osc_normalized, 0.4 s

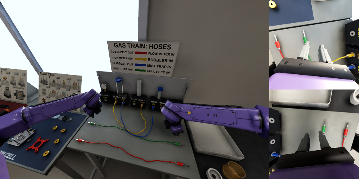R 452 -185 941, 17 -32 -93, -97 -21 -10, 33. L 514 329 941, 24 28 -93, 89 -43 10, 33. Base. Camera 138 11 1426, 82 10 -57, 12 -99 0

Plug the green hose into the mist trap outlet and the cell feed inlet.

[-0.151, -0.084, -0.144, -0.011, 0.116, -0.408, 0.29, -0.113, 0.125, -0.148, 0.039, 0.108, 0.387, 0.29, 0.000, 0.000, 0.000]
